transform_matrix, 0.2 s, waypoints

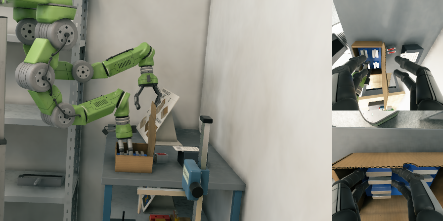R 436 -105 42, 17 -4 -98, 38 93 3, 49, tips 19 -51 146, 18 14 147, -18 14 147, -18 -51 146. L 602 18 245, 4 -29 -95, 92 -36 15, 63, tips 18 23 147, 18 -56 147, -18 -55 146, -18 23 147. Base. Camera -371 -1724 537, 51 84 -15, 86 -51 8
right matrix: -0.910 0.377 0.170 0.436 0.376 0.926 -0.039 -0.105 -0.172 0.029 -0.985 0.042; gripper: 0.049; thumb: 0.019 -0.051 0.146; index: 0.018 0.014 0.147; middle: -0.018 0.014 0.147; ring: -0.018 -0.051 0.146
left matrix: 0.383 0.923 0.040 0.602 0.887 -0.355 -0.295 0.018 -0.258 0.148 -0.955 0.245; gripper: 0.063; thumb: 0.018 0.023 0.147; index: 0.018 -0.056 0.147; middle: -0.018 -0.055 0.146; ring: -0.018 0.023 0.147
base: 0.000 0.000 0.000

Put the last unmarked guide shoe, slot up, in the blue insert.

right matrix: -0.910 0.377 0.170 0.436 0.376 0.926 -0.040 -0.106 -0.173 0.028 -0.985 0.041; gripper: 0.034; thumb: 0.019 -0.049 0.147; index: 0.018 0.012 0.146; middle: -0.018 0.013 0.147; ring: -0.018 -0.049 0.146
left matrix: 0.383 0.923 0.040 0.602 0.887 -0.355 -0.294 0.019 -0.257 0.148 -0.955 0.245; index: 0.018 -0.055 0.147; ring: -0.018 0.023 0.146
